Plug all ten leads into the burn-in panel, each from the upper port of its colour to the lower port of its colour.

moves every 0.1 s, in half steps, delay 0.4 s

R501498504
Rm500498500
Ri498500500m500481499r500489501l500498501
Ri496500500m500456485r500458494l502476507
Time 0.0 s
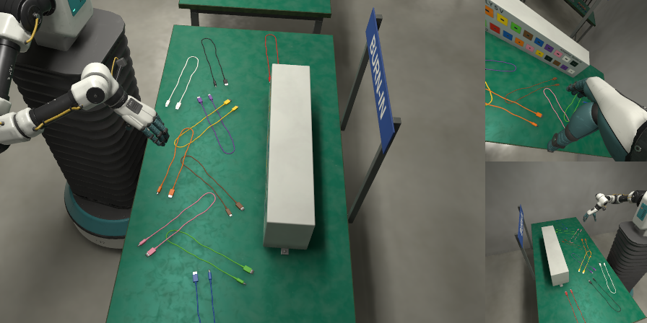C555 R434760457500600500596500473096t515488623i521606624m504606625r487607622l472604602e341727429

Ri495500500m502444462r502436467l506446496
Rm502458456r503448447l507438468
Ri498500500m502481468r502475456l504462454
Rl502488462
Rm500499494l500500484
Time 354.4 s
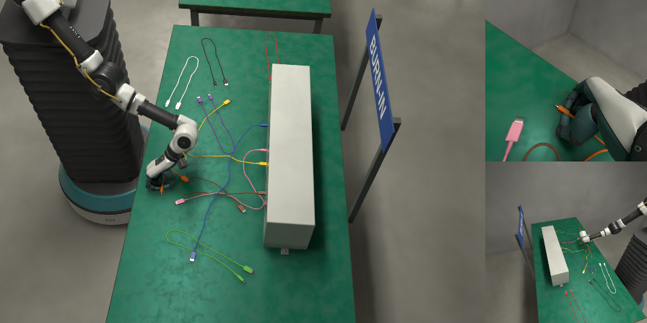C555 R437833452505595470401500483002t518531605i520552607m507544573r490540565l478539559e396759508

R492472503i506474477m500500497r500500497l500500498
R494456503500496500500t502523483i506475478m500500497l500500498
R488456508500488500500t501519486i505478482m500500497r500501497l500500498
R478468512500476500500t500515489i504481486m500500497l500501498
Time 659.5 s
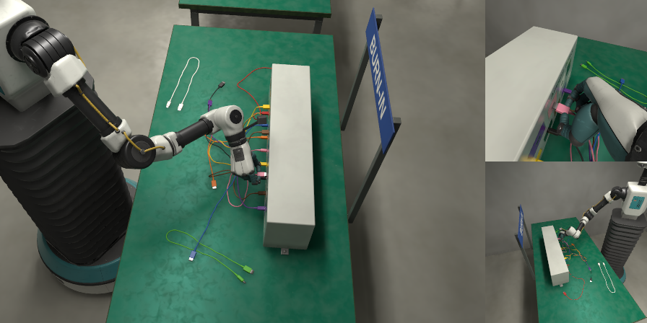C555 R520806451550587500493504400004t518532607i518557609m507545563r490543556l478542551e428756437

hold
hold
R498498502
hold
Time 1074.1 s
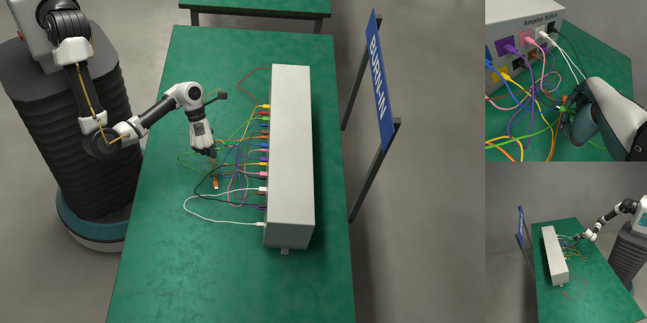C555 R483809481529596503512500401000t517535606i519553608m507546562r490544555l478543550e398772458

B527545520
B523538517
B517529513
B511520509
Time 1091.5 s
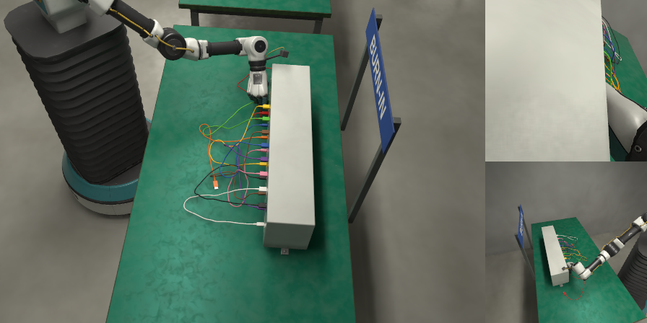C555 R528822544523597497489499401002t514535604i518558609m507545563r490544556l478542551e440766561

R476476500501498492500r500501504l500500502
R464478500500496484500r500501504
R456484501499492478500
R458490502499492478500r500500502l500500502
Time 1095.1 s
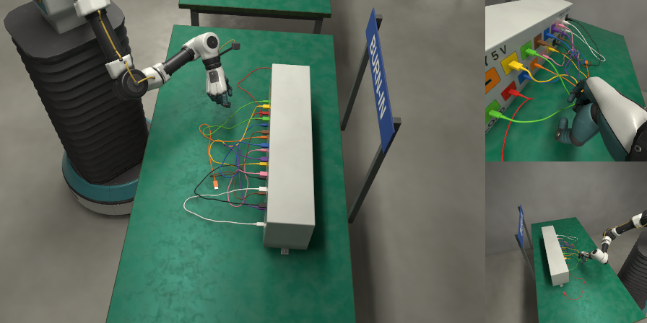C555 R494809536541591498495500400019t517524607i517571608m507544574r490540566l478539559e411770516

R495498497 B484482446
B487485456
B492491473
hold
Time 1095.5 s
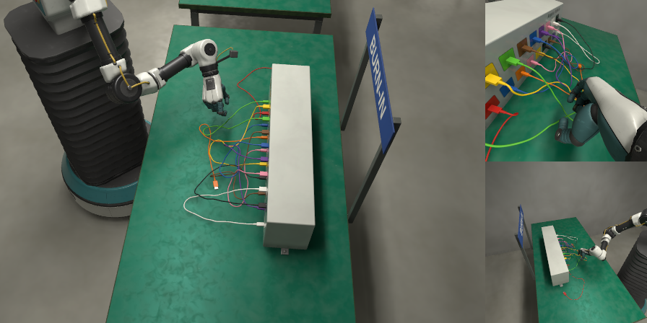C555 R490810521540591495487500401019t517524607i517571608m507544574r490540566l478539559e405770507

hold
hold
hold
hold
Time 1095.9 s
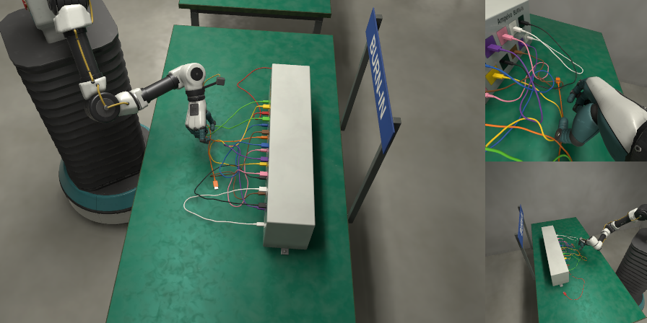C555 R479810494540591491475501403019t517524607i517571608m507544574r490540566l478539559e392771492

hold
hold
hold
hold
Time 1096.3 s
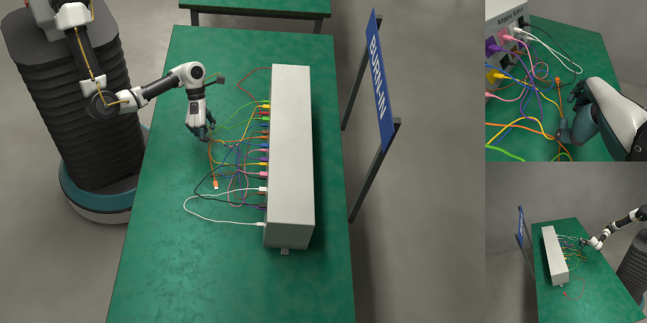C555 R478810495539591490475500403019t517524607i517571608m507544574r490540566l478539559e392771492

hold
R501496502
R500500496500504500500
R500502483501514502500
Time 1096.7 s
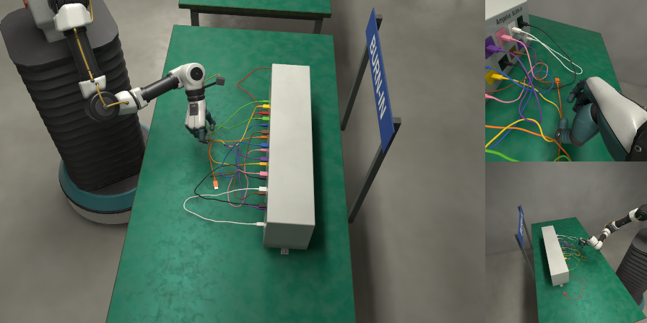C555 R478810494539591490475500403019t517524607i517571608m507544574r490540566l478539559e392771492

R501506468501524504500
R500508455502532506500
R502512448502538506500
R502512444502542506500
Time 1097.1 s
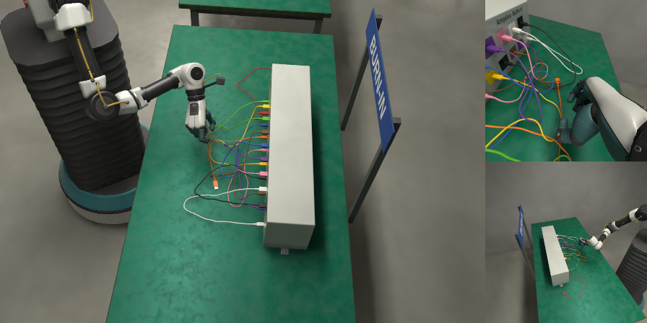C555 R478810494539591490474500403019t517524607i517571608m507544574r490540566l478539559e393771492

R503512445502542506500
R501510446504540505500
R501512446504540505500
R501512444504540505500
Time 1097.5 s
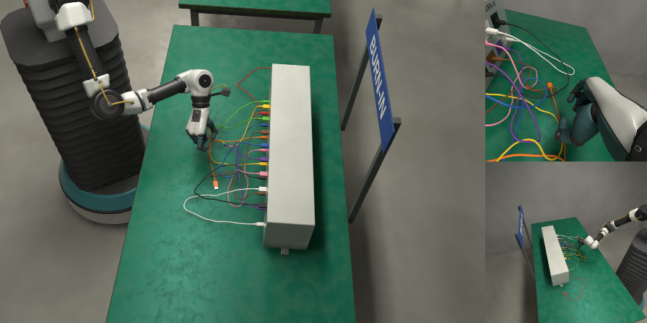C555 R478812485533593483454500411019t517524607i517571608m507544574r490540566l478539559e398768491

R501510451504536505500
R500506461503528503500
R499502475503518501500
R498498490501508502500
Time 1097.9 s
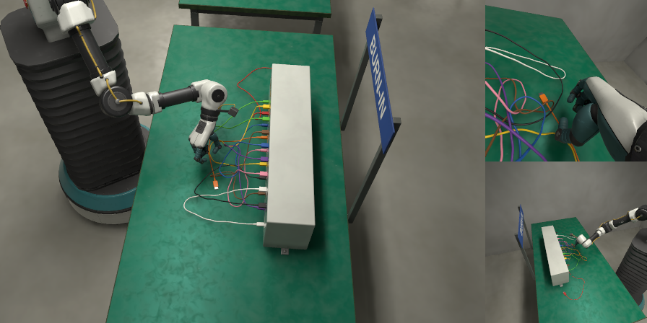C555 R479816473524594477431501428019t517524607i517571608m507544574r490540566l478539559e405765493

hold
hold
hold
hold
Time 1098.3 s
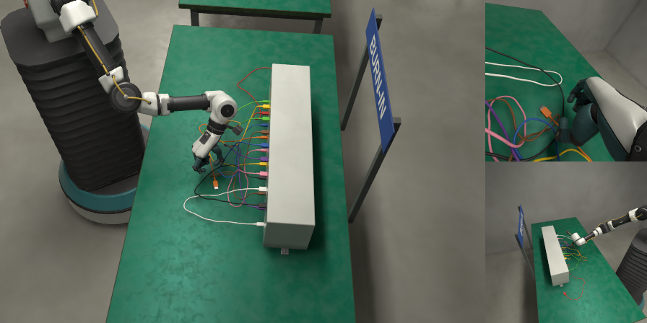C555 R479818464517596476417500444019t517524607i517571608m507544574r490540566l478539559e412763495

hold
R498496501
R497496499
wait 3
R491500522t500502499i500498499
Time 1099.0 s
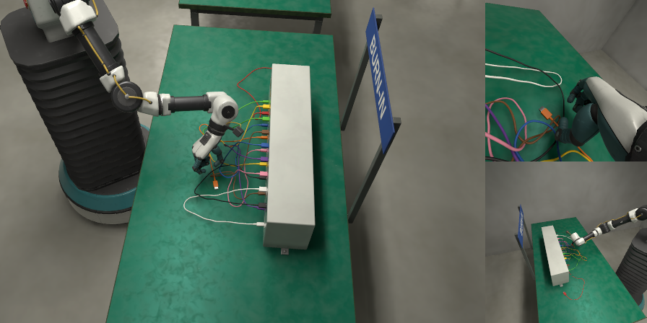C555 R479818464516596476417500444019t517524607i517571608m507544574r490540566l478539559e413763496

R486506544499498498500t501507498i501493498m500500498r500500498l501500499
R480512567499494498500t500503499i500498499m499500500r500500499l501500500
R483510562t501512496i502490496m500500498r500500498l501500499
R489506538500496500500t500500501i500499501m500500501r500500501l500500501
Rt500505499i501493498m500500499r500500499l500500499
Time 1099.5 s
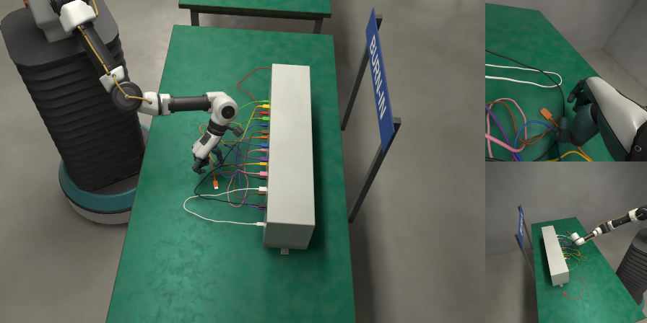C555 R479818464516596476417500444019t517524607i517571608m507544574r490540566l478539559e412764496

Rt500495503i499503503m500500501r500500501l500500501
R498498501
hold
R503508501t500500501i500500501
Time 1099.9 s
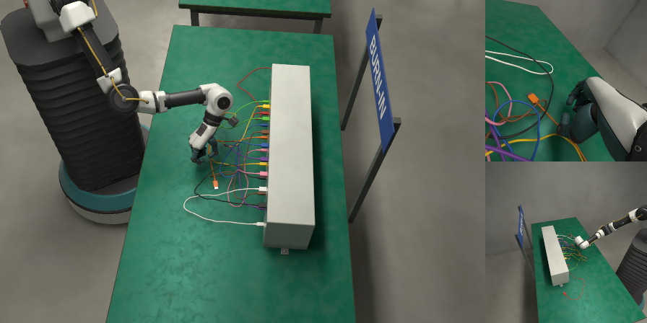C555 R476820476518595476419500442005t518533604i518562605m506544573r490540565l479539559e408768499

R512530498t500501500i500499500
R518546496
R516546498
R511538500
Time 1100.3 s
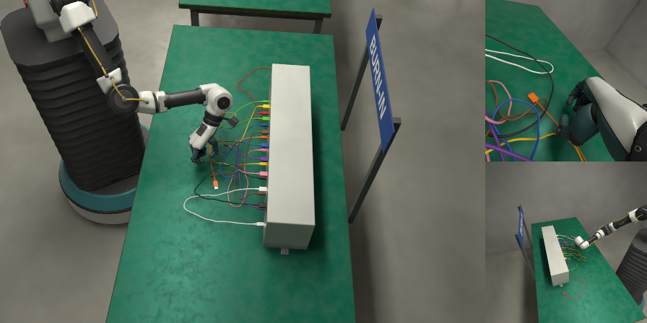C555 R476821475518595476419500442011t517529607i518565608m506544574r490540566l479539560e408768499

R503532501
R498520501
R496508501500500500500
hold
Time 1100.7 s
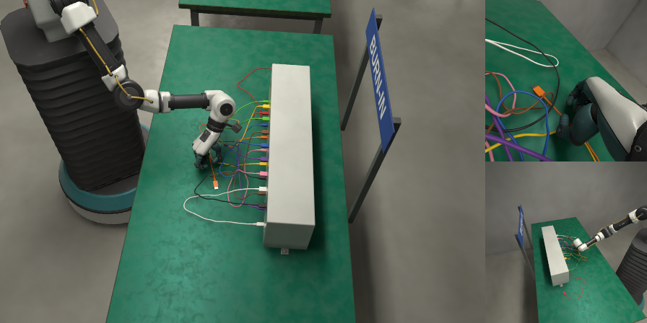C555 R479829475517596476419500442009t518530607i518564608m506544574r490540566l479539560e412771506

hold
R496502501t500504501i501495501
hold
R493502509501496502500
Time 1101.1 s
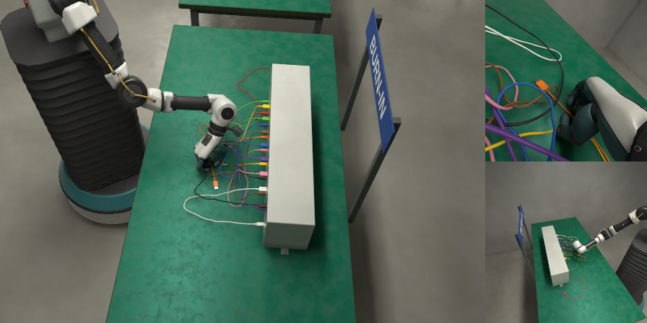C555 R480833475518595476419500441009t518530606i518564608m506544574r490540566l479539560e413772509

R489502517501492502500t499503500i500495500
R486502525500492500500t499503500i500495500
R485500527500492500500i500495500
R486500526500490500500t499502500i501495500
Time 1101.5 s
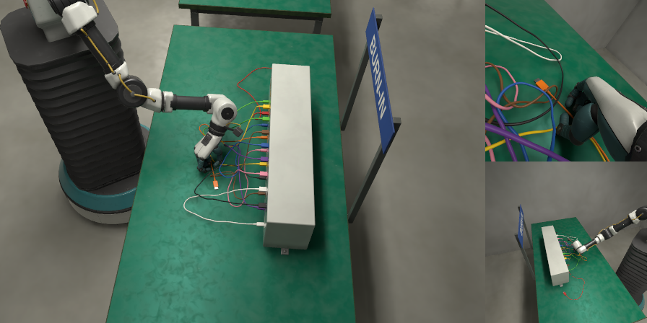C555 R480833475518595476419500441005t518532607i519560608m506544574r490540566l479539560e413772509

R486500526500490500500t499502500i501496500
R488500526500490500500t499503500i501496499
R488500526501492502500t499503500i500496499
R488500526501492502500t499504500i500496499
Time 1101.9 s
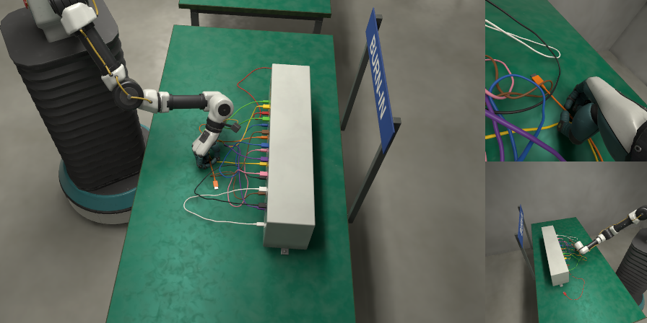C555 R478833479519595477423500437000t519536606i519554608m506544574r490540566l479539560e410773508

R488500526500492500500t499504498i500496497
R490500519500494500500t501515491i503486490m500500498r500500498l500500498
Rt503524482i506478480m500500497r500500497
R497500503t503526479i506476477m500500497l501500497
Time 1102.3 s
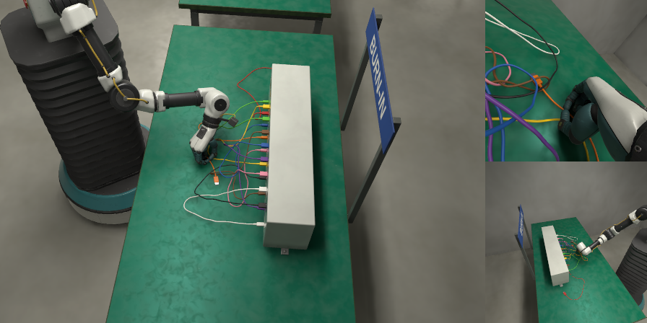C555 R476833483520596478427500432000t519538606i519551608m506544574r490540566l479539560e406775508

Ri506476478m500500497r500500497
Rt503526480m500500497r500500497l501500498
R496500506500496500500m500500497l500500498
R490500512500488500500m500500497r500500497l500500498
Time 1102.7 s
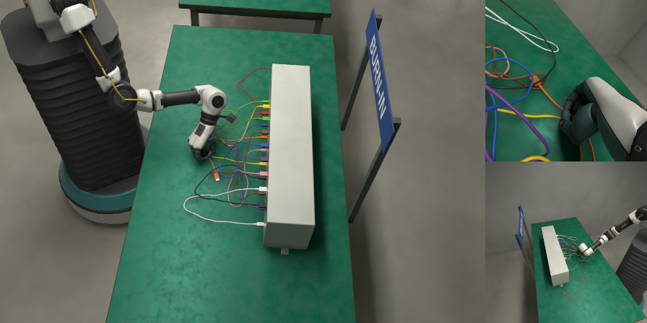C555 R475833486521595479429500429000t519539606i519551607m507544571r490540563l479540558e404777509

R482500520500482500500m500500497l500500498
R479500525500478500500m500500497r500500497l500501498
R478500525503478501500m500500497l500501498
R479500523503476501500r499501498l500501498
R478500521500476500500m500501498
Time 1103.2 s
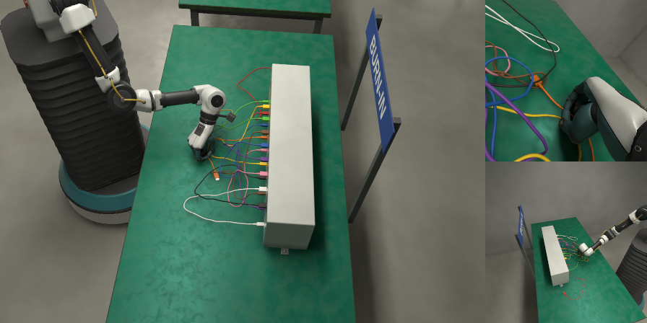C555 R475833486522595479432500427000t519540606i519551608m507544568r491540560l479540555e402777508

R475500520500476500500l500501499
R473500519500476500500r500502499l500501499
R472500517500476500500
R471500515500474500500
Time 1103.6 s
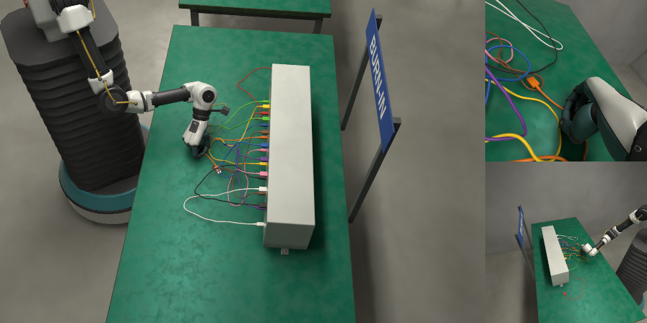C555 R471833490524596483442500419000t519540606i519551608m507544564r491540558l479541553e395779506

R471500515500474500500r500501499
R471500513501476502500
R474500512501480502500
R482500509500486500500
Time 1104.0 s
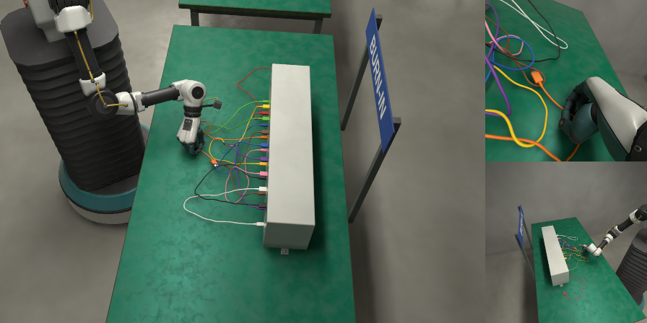C555 R467833494527595487458500409000t519540606i519551608m507545563r490542556l478542551e387780504

hold
R495500504
hold
hold
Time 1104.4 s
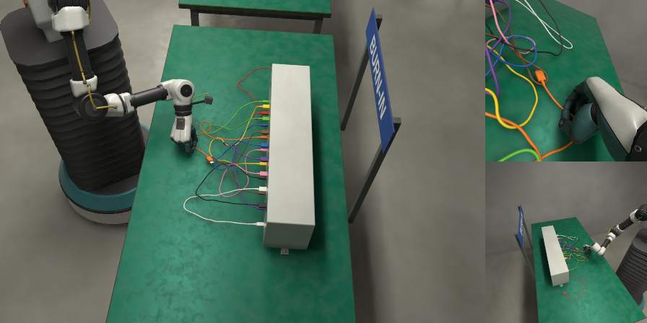C555 R462833497528596491472500404000t519540606i519551608m507545563r490543556l478542551e379779500

R495492504
R496484506
R496476506t503524481i506476479
R496476506t502521485i505479483m500501498r499501499l500501499
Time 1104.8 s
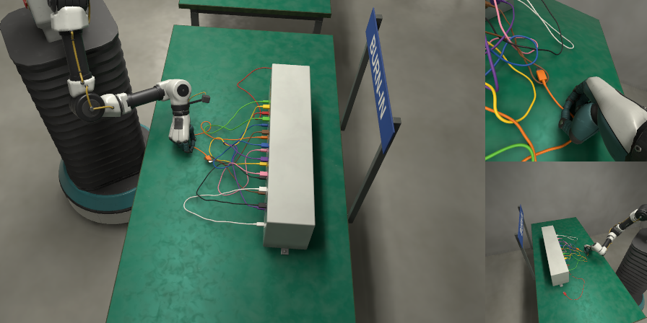C555 R461833497529595493476500403000t519540606i519551608m507545563r490543556l478542551e377779500

R494478507t501517488i504482486r499501498
R492480507t501513492i503486490
R491482510r500501500
R490482512m500499501r500500501l500499500
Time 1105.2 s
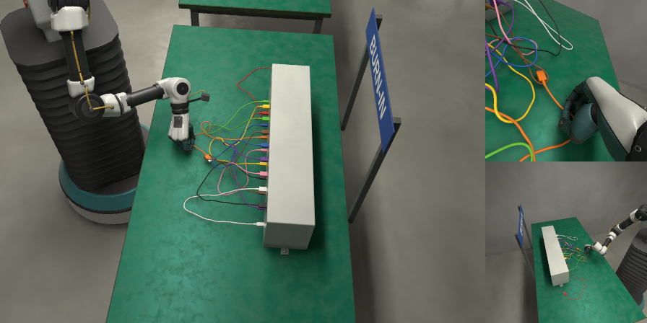C555 R460831498529595493476500403000t519540606i519551608m507545563r490543556l478542551e377778498

R489484515
R490486512l501499501
R493490509
hold
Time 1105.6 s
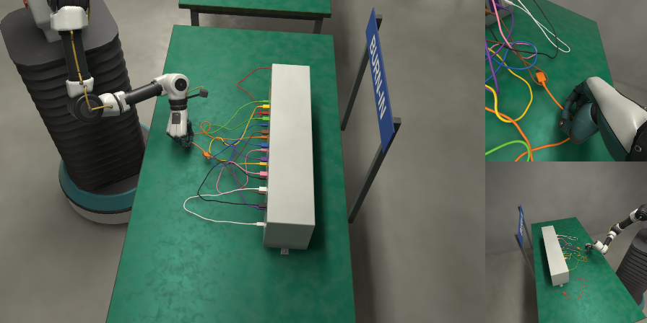C555 R459827499529595493476500403000t519539607i519551608m507546561r489544554l478543550e377777497

Rt501515491i503485489
R499498503t501518488i504483486
Rt502520486i505480484
R504494499t503524482i506477480m500500501
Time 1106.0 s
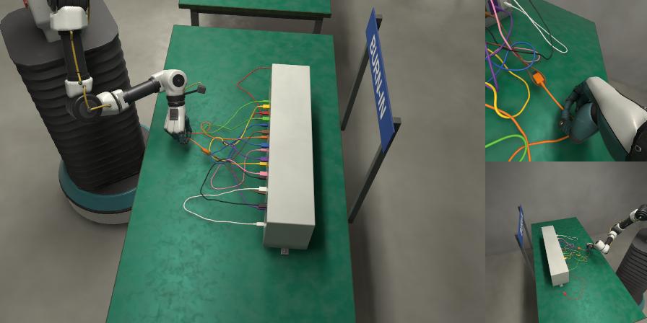C555 R457825501529595493476500403000t519539607i519551608m507545562r490543555l478542551e376777497

R511486494t503526479i506476477
R517478489t503525480i506476478
R519474487t502522484i505479482m500501499r500500499l500501499
R517474487t501518488i504482486m500501498r500501498
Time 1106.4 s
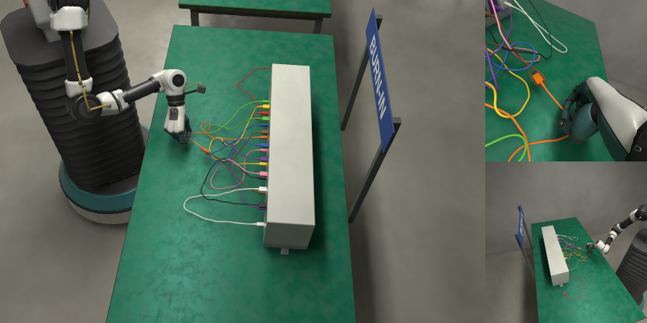C555 R457825501529595493476500403000t519539607i519551608m507545562r490543556l478542551e376777497

R512472491t501514491i503486489
R509468495i503486490r500501500
R507464497t501514491m500500501r500500501
R507466497m500499501l500499501
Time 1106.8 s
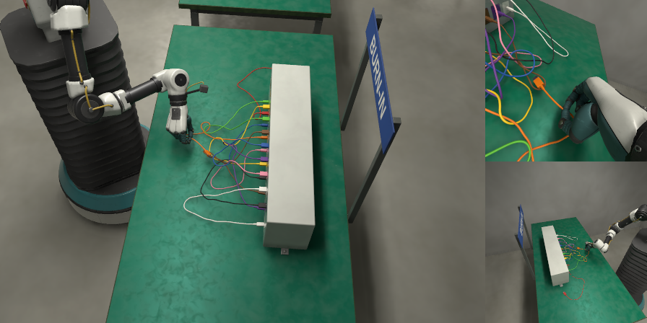C555 R459822499529595493476500403000t519540606i519551608m507545563r490543556l478542551e379774493

R506466498
R504474499r500499500
Rm500500501
Rl501500500
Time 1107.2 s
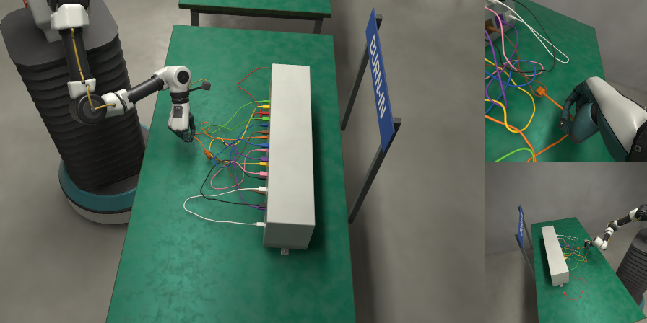C555 R461817497529595493476500403000t519539607i519551609m507546561r490544555l478543550e383770488

hold
hold
hold
hold
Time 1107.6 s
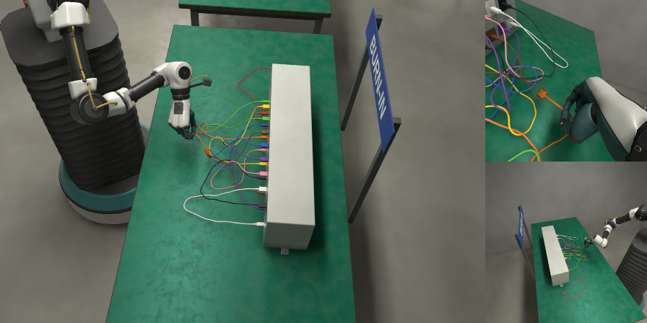C555 R463811496529595493476500403000t519539607i519551609m507545562r490543555l477542550e386765484

R501498504
hold
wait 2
R498490505499500492500
R495480504496500482500
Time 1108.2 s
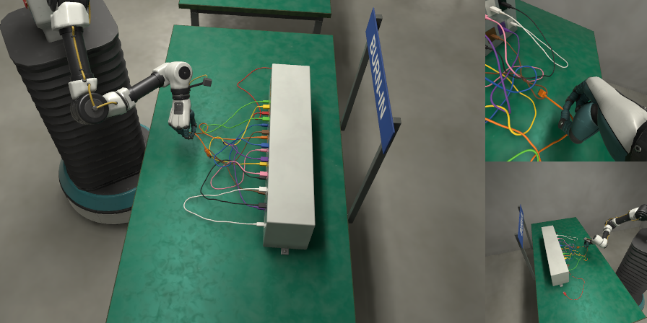C555 R463811496529595493476500403000t519539607i519551609m507545563r490543555l478542550e386765484

R489476504493502475500
R482476504491502471500
R472488506493502477500
R467500504496502484500
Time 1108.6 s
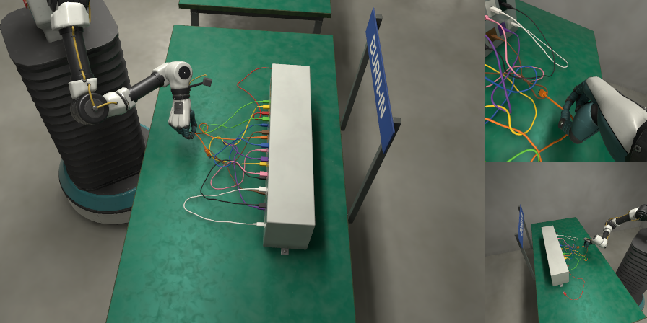C555 R463811496531595493476500403000t519539607i519551609m507545563r490543555l478542550e385765484

R466510500498500490500
R466512500
R468518501500496500500
R474522503500496504500
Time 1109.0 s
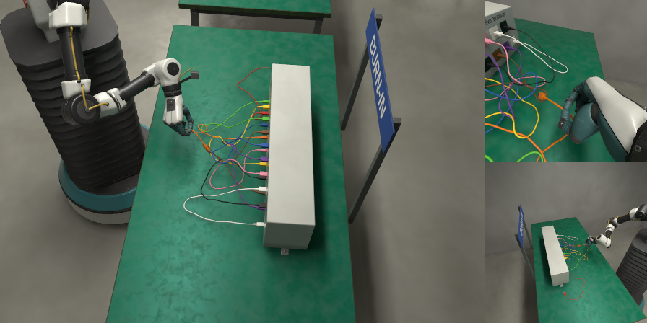C555 R460807496546588488475500403000t519539607i519551609m507545563r490543555l478542550e378765483

R476524505501496508500t501515490i503485488
R476526505502494510500t501518488i504482486
R476528505502494510500t502521485i505480483
R474526505501494508500t502523483i505478481
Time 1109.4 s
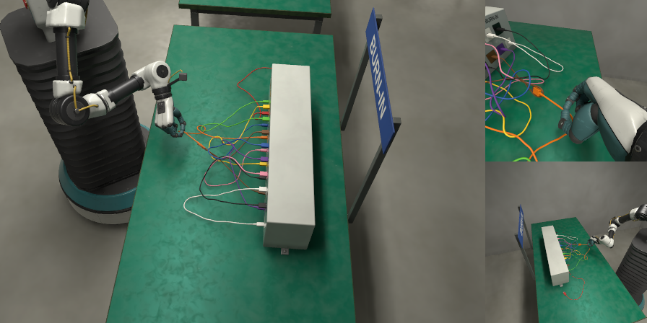C555 R454809496550585488475500403000t519539607i519551609m507545563r490543555l478542550e370765482

R476524505501494508500t502519486i505481484m500500499r500501500
R477526502502494510500t501515490i503485488r500501499
R480526503502492510500t501514491i503486489
R478526504502492510500
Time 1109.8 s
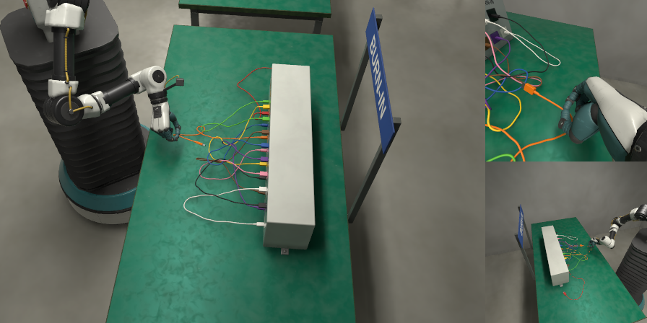C555 R449816496545589490479500402000t519539607i519551609m507545563r490543555l478542550e365766483

R476524505501492508500r500499500
R474524505501492508500m500500501
R474524505502492510500
R474524505502492510500
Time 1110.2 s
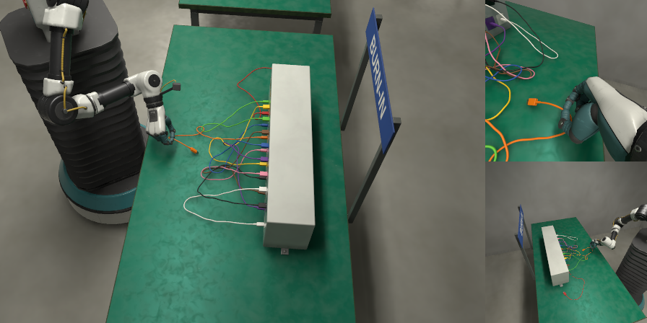C555 R443821496540591493484500401000t519539607i519551609m507545562r490544555l478542550e361766485

R476522505502492510500
R480518503501492508500
R489512504
R495504504
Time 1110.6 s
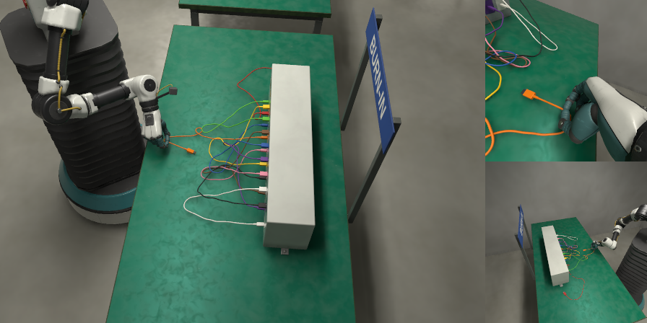C555 R438827497535594496490500401000t519539607i519551609m507545562r490543555l478542550e356767486

hold
hold
Rt500512492i502488491m500500501r500500501l500500501
Rt499502497i500500496m500499505r500499502l501499503
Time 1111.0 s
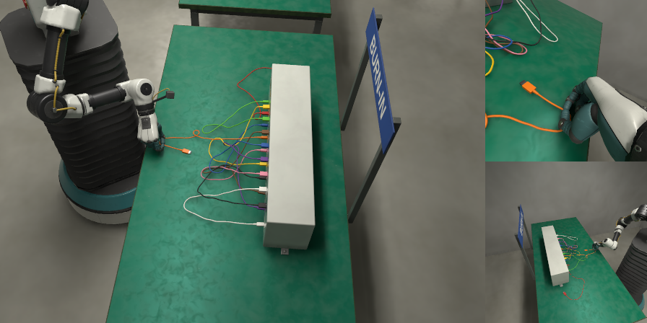C555 R434831497530595499495500400000t519539607i519551609m507545563r490543555l478542550e352767488

Rt498491500i498513499m500498508r500498505l501498507
Rt499487501i498517500m499500506r500498506l501498505
Rt499485502i498516501m499500503l500499503
Rt500492501i499508500m500500502l500500502
Rt500498499i500502500m500499504r500500502
Ri500499500m500500504r500500502
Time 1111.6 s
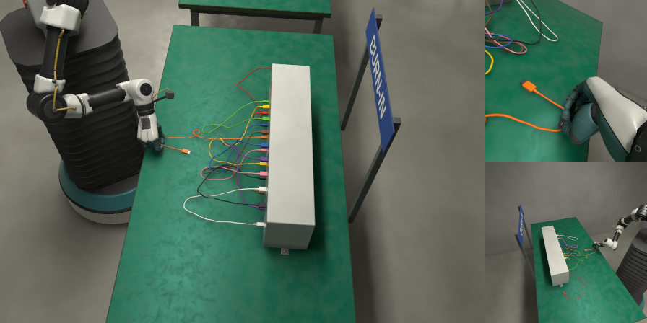C555 R434832498530595499494500400000t518538606i519554607m507544567r490542558l478541553e352767488

R503482501r500500502l500500502
R504456500498502501500r500500502
R521450499498510501500r500500502
R549468494500524500500
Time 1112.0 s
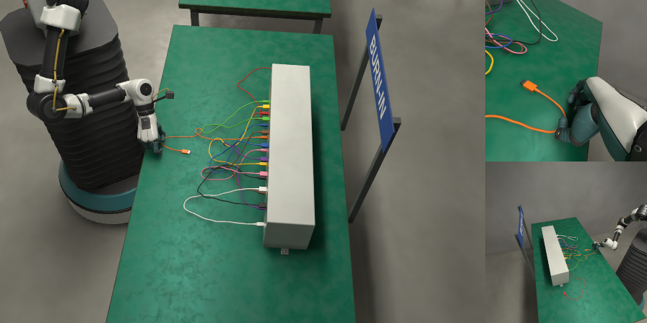C555 R434831498530595499494500400016t517525607i517569608m506543572r490541562l478540557e352767488

R566484493500530500500
R557492493501528502500
R535496497501518502500
R515496501
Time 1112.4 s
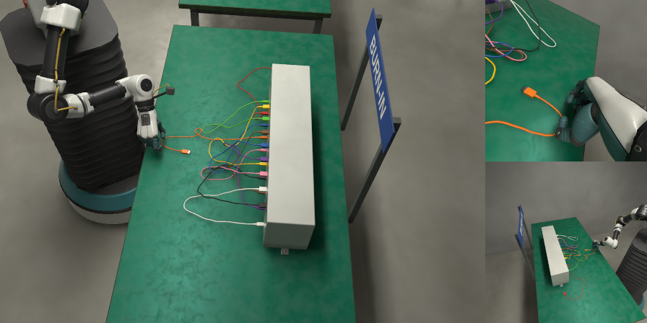C555 R435825497530595497492500400015t517526606i517568608m506544574r490541565l478540559e356764483

hold
hold
hold
R519514493498492501500
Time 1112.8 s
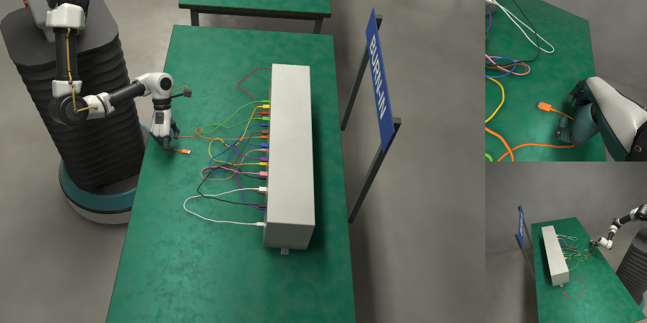C555 R446824495528596493474501403015t517526606i517568608m506544574r490541566l478540559e370767485

R537530484498486501500
R539536483499486498500
R530532489499488498500
R516528496
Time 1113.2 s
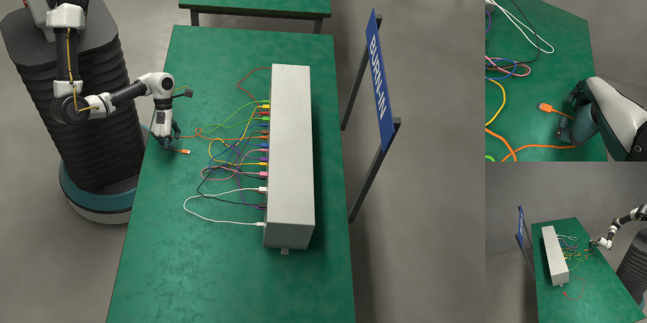C555 R446823495528596493473501404015t517526606i517568608m506544574r490541566l478540559e370768485

R504526500
R499516503
Ri500501500
Rt499499501
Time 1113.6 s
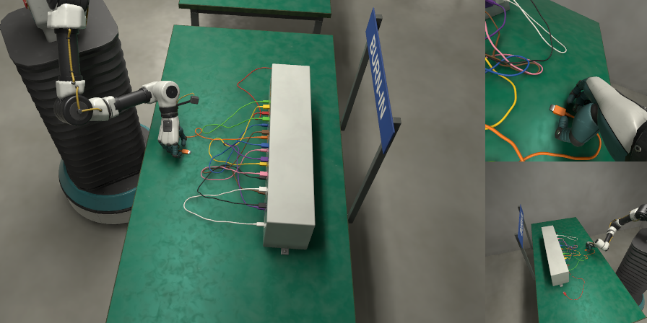C555 R453830492529596495482500402015t517526606i517568608m506544574r490541566l478540559e372770487

R500506500501500502500
Rt499498502
Ri499501501
Rt500504502i500496501
